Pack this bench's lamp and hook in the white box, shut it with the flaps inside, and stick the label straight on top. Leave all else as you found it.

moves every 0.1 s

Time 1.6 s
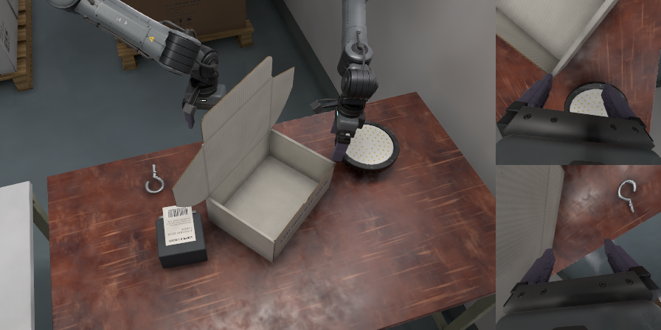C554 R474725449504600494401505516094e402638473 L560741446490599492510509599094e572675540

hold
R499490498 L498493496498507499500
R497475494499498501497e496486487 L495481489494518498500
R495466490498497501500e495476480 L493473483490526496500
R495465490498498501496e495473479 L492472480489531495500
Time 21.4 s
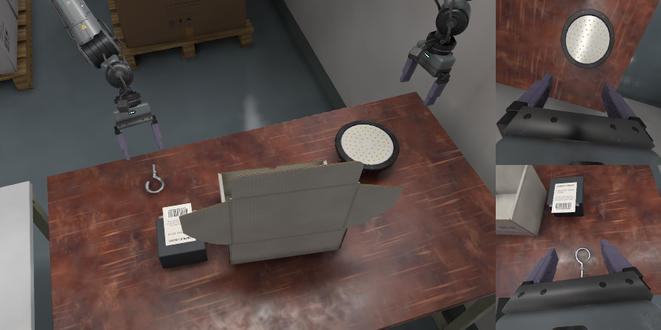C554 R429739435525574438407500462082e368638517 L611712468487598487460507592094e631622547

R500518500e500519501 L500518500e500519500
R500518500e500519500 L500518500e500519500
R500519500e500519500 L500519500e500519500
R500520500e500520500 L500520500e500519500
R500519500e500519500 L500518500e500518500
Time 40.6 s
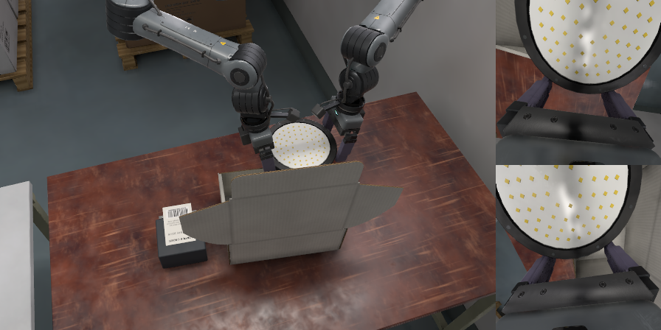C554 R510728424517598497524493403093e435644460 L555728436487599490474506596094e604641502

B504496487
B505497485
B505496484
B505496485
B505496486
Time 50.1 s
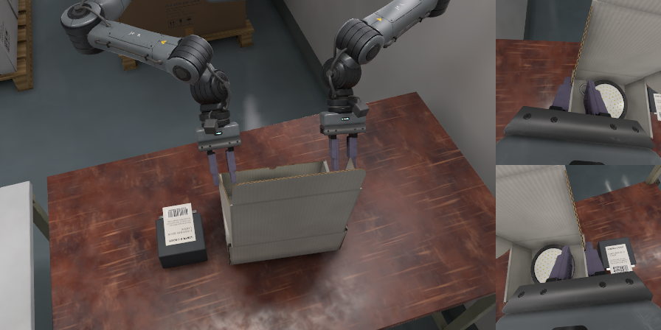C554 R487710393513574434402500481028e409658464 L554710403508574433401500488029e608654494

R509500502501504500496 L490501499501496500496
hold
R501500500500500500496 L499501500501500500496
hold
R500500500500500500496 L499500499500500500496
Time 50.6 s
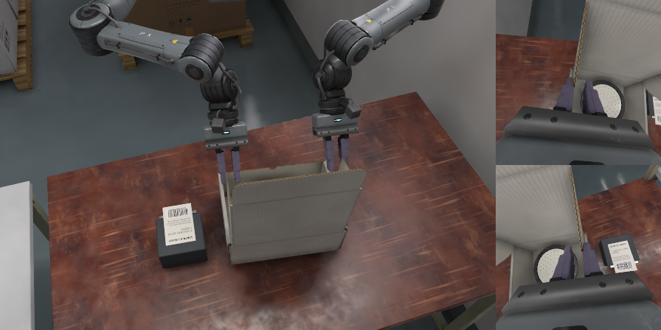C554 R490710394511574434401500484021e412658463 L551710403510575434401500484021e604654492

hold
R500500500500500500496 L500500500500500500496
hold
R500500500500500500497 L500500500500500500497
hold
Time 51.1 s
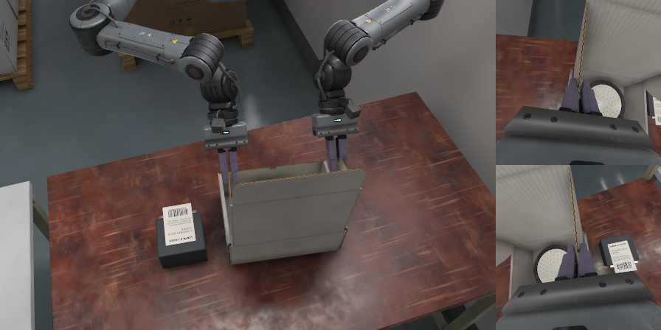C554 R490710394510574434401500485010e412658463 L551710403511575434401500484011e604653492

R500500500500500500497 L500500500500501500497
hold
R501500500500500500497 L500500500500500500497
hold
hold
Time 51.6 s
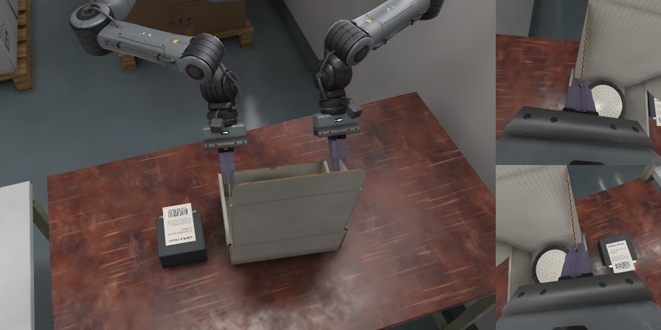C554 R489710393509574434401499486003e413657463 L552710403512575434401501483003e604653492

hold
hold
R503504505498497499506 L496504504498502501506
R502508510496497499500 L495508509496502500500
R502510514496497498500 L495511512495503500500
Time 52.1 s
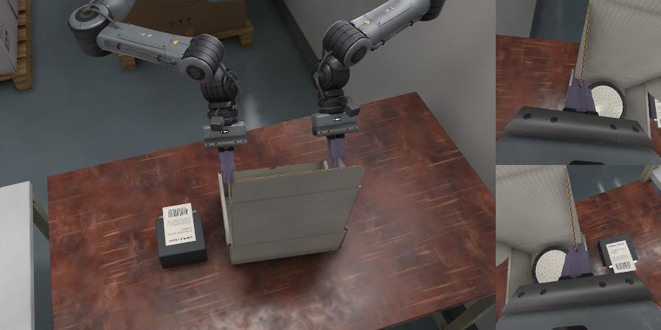C554 R488711395509571430401499487003e411659464 L552711405513571431402501482003e605655493

R502513515496497499500 L495513513496502500500
R501517516496498499500 L496517515495502500500
R500521518494498499506 L495521517494502499500
R499524519494498499500 L496524519494502499506
R499525518493498499500 L496525517494502499500
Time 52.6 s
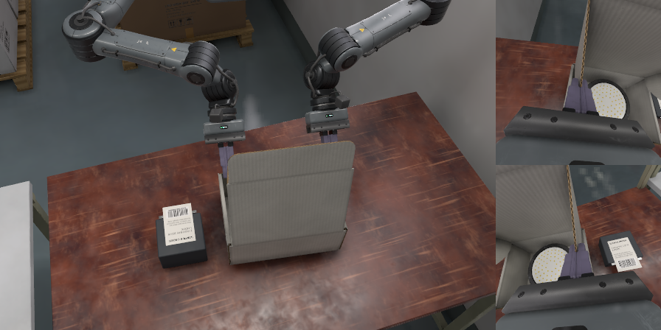C554 R488717402511562422401500486004e404665467 L550717412513561422401499483004e611661497

R499526516494498499500 L496525515494501498500
R500526514494498499500 L496526513494501498500
R500527512494498499500 L497527511494502499500
R501528511494498499500 L498528510494502498500
R501528509493499500500 L498528508494501498500
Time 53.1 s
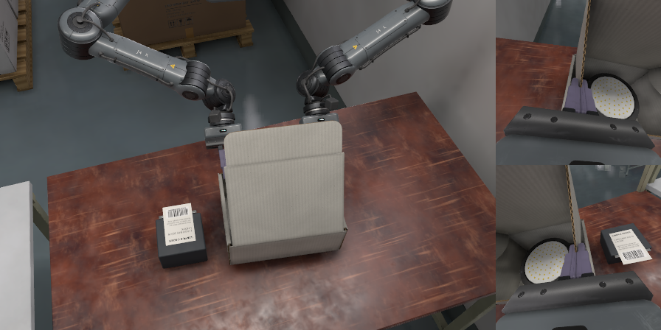C554 R487731410513546412401501485004e401663468 L549731420514546412401499484004e612661498

R499525506494499500500 L499525505494501499500
R498516503497499501500 L501516502497501499500
L501507500500500499500
hold
R500502500
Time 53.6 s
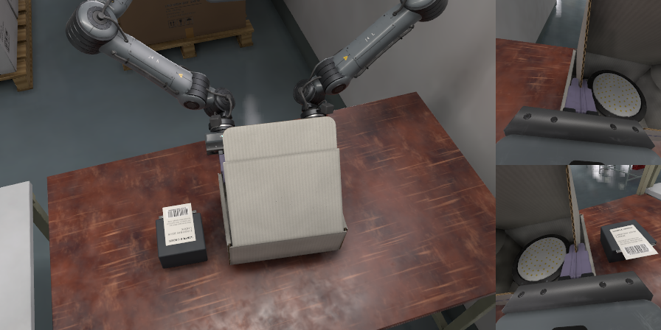C554 R487737412514540409401500485004e410657464 L548737421514540409401499484003e605655492

R500502500501499500521
hold
hold
hold
hold
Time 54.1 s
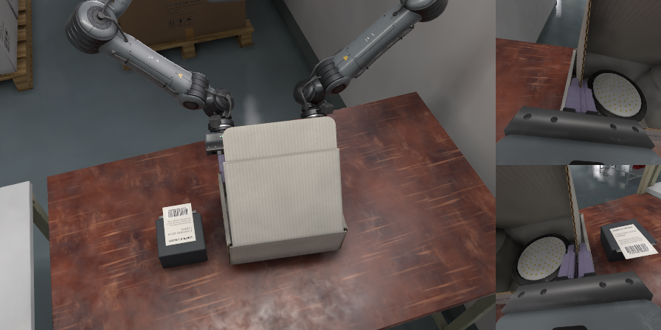C554 R487738412514540410401500484016e410657464 L548737421514540409401499484003e605655492

hold
R500499502
R497493514
R495488525501499501497
R496490523505496503500
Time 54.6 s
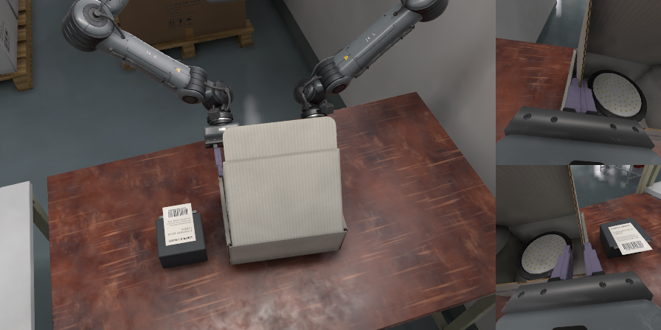C554 R486735418515541410401500484025e407655465 L549737421514540409401499484003e605655492

R500493516509492505494
R502491510511490506500
R504487507511490506496
R505480508509491505500e492510506
R508472510508491504495e503494497
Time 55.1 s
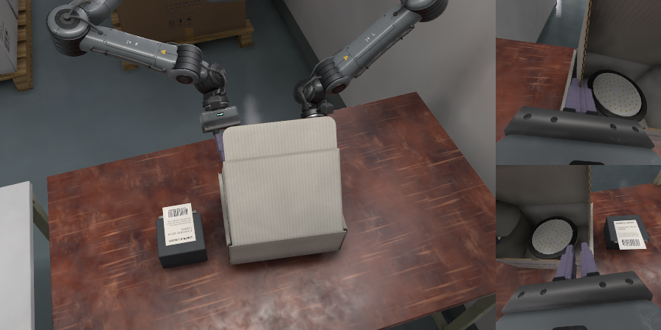C554 R487730424523558422405495468014e393665472 L549737421515540409401499484003e605655492

R510462511508492504500e512482490
R513455513508492505500e519471486
R514451514507492504500e518457488
R514450513507493503491e516443494 Le499498499
R515449510507493504500e515434500
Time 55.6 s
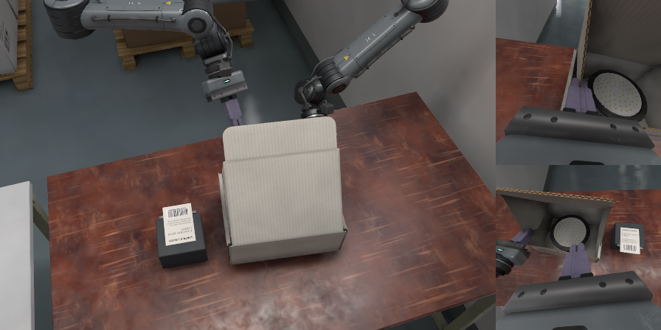C554 R494704432531571436413495452000e400647468 L549738421515540409401499484003e605655492

R517448507506493503500e514436506
R518450502507492503500e511453508
R519454494507491503500e511470505
R518471478507490503500
R515490463507491502500
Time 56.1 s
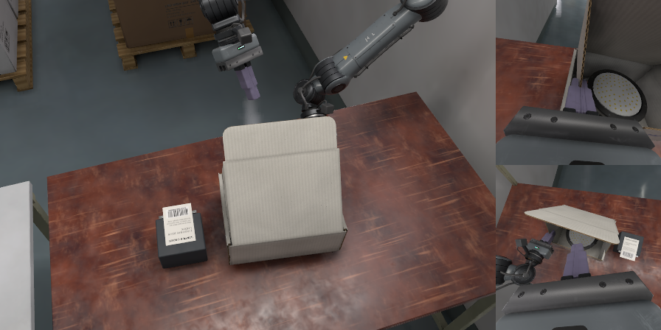C554 R504680430535580451422496438000e407625470 L549737421515540410401499484003e605655492

R509507459506493501500
R505517464504495501500
R501521475502497501500
R499521487501498500500
R497519501
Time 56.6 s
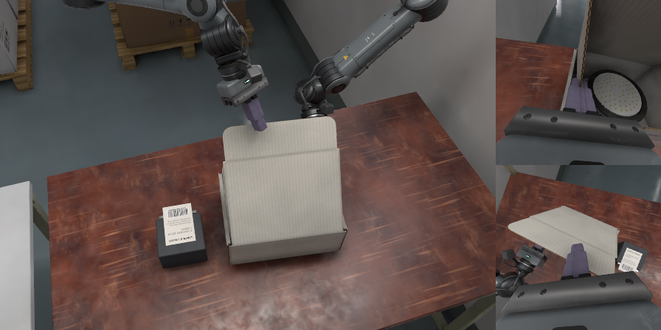C554 R507688414538584461428500431000e411631466 L549737421515540410401499484003e605655492

R497518512500500500500
R498519515500500501500
R500521515501500501500
R502523513501500501500
R504524511501500501500
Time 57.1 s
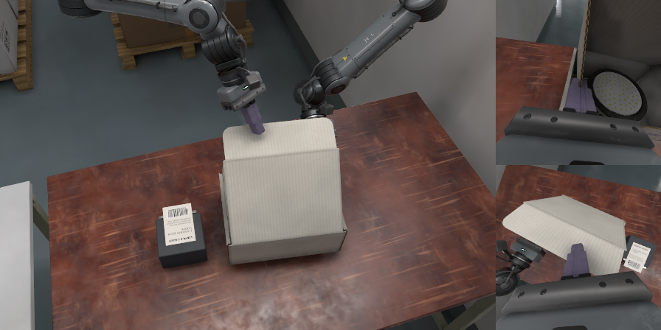C554 R506698420537584461428500431000e409635466 L548738421514540410401499484003e604655492

R505525508501500501500
R505526506501500501500
R504527505502500501500
R502527504
R499527503502499501500
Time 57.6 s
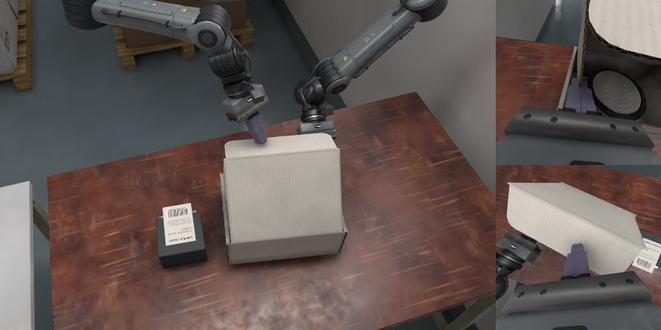C554 R508710423536585462428500431000e411642464 L548738421514541410401499485003e604655492

R496526501
R494522498501500501500
R494519497
R496512497
hold
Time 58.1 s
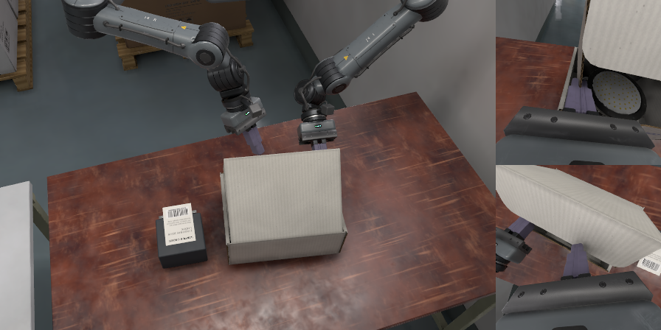C554 R506719422536586464428500430000e410646464 L549738421514541410401499485003e605655492

R498503499
hold
L500499499500500499521
hold
hold
hold
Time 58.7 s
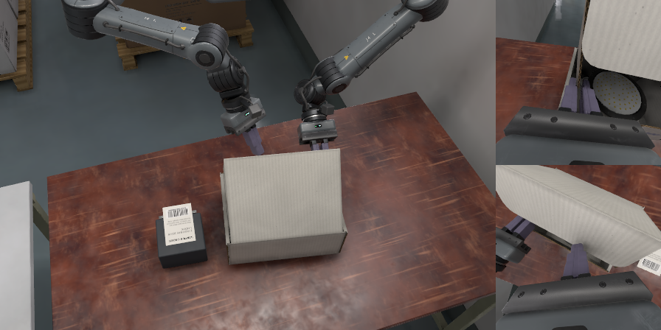C554 R506719422536586464428500430000e410647464 L549738421514541410401500485019e605655492

hold
L499501501
L499500503
L498495515
L497489526500501500500
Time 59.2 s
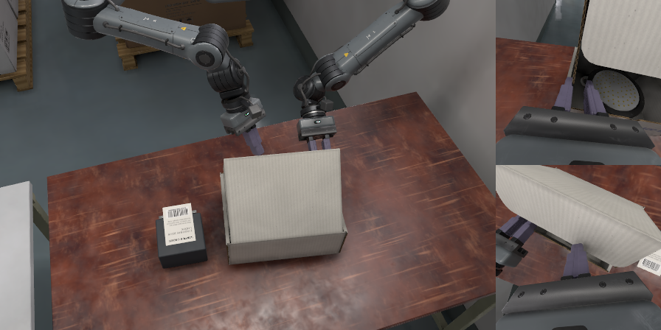C554 R506720422535586464429500430000e410647464 L548736425514541410401500485024e606655493

L496486526504505499497
L494485521508509498500
L493484515510512497495
L492481510511513497493e527511526
L492475504511514497500
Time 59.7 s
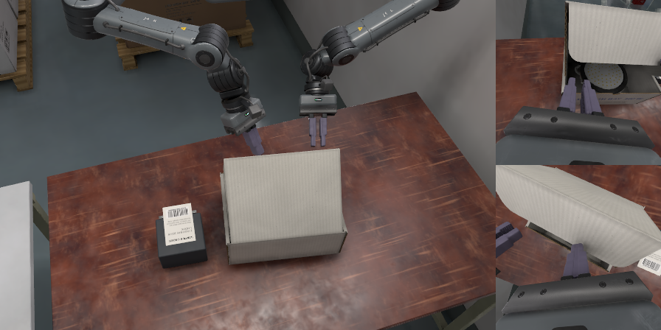C554 R506720422535586464429500430000e410647464 L545726435499555416400505505014e619655504

L493469499510514497495
L493462490509514497500
L494460482509514498497
L495461474509513498500
L496463468508512499495
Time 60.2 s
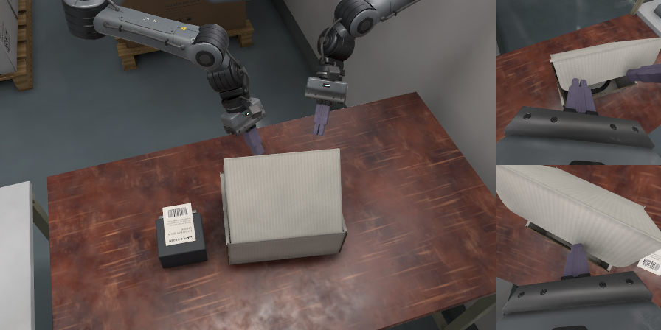C554 R506720422535586464428500430000e410647464 L541706426481569430405507532000e621644507

L497467462507512499500
L498474459507513499500e485484488
L498485456507514500500e481488484
L499497457506514500500
L499516468506513500500
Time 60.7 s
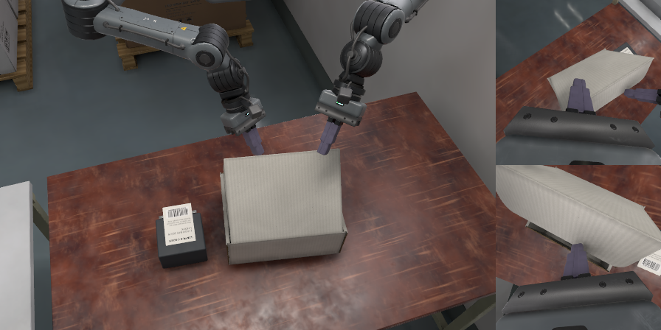C554 R506720422535586464429500430000e410647464 L541697403466577446417502555000e612637500

L499529481505511500500
L500522492502507500500
hold
L501501500
hold
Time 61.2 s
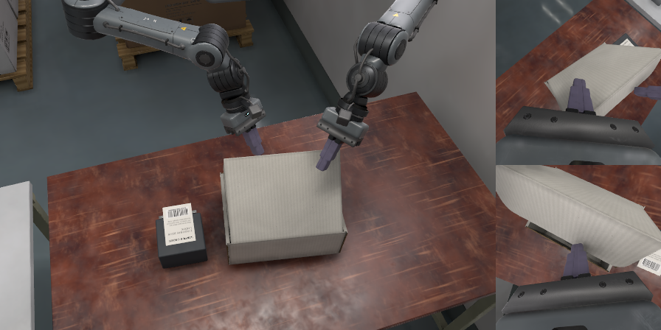C554 R506720422535586464429500430000e410647464 L541705400462579452422500563000e608641496

L499502501
L498507508
R499502500 L498512516
R500506503500503500500 L498513517500499501500
R502511506500505500500 L498512514
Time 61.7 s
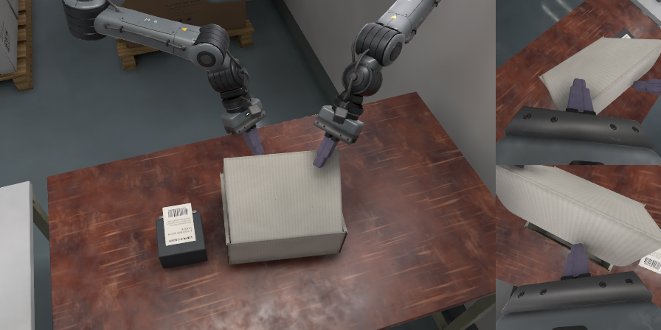C554 R506721423535586463427500432000e411647464 L540710406462578451421500562000e611643498

R502514506 L499511511499500501500
R502515504 L499510509
R502515501500500500500 L499510509
R502515500 L499510508499500501500
R502514500 L499510507
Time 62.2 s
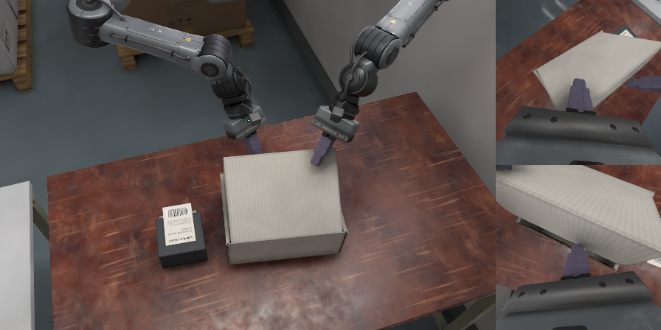C554 R506729425533587463425500433000e412651463 L539715410460577450421500562000e615646501

R502514500 L499511507
R502513500 L499511507499501501500
R502512501 L500511506
R501512502 L500511506499500500500
R501512502 L500511506
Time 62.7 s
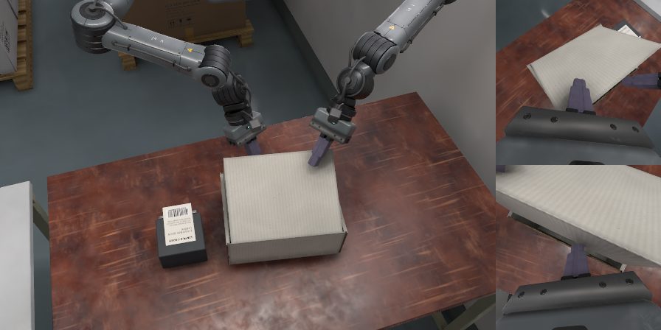C554 R506737427533587463425500433000e412656463 L539721414459575448422500562000e617650503

R501512502 L500512506499500501500
R501512502 L500512505
R501510502 L500512505
R501506500 L500512505499500500500
R501502499 L499513505499500501500
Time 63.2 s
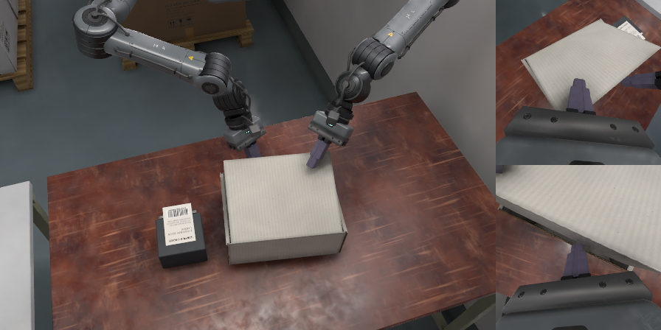C554 R506742428533587463426500433000e412659463 L538726417458574447421500562000e619654504

R501499499 L499514506
L499509504
L499505502
hold
hold
R498494508 L500504501
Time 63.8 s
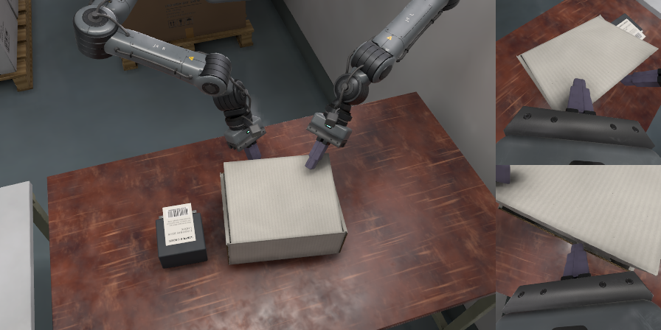C554 R506743428533587463426500433000e412660463 L538729418458573446421500562000e620656505

R494489518 L500506502500500500500
R486488523e485490505 L499506502
R478489522500503499510 L499506502e499500499
R472490509498512493508 L498509502500500500500e499502499
R470491495497520486513 L498512503499500501500e501505501
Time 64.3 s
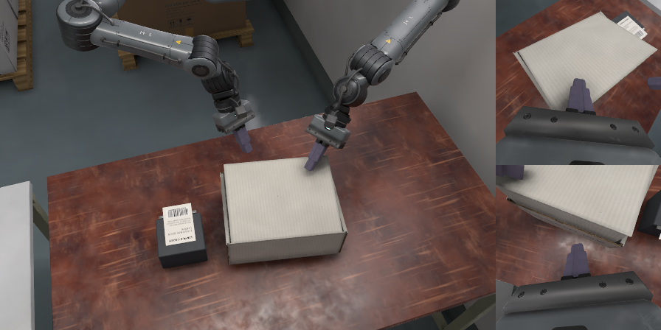C554 R497737437534584459420503440000e401657467 L538732419458573446421500562000e620657505

R470495488497524481500 L497515505499500501500
R472497485497526479510 L498515504
R472499484497525478500 L499514503499500500500
R472502483497523476508 L499513502499500501500
R471505484497522475500 L498512503
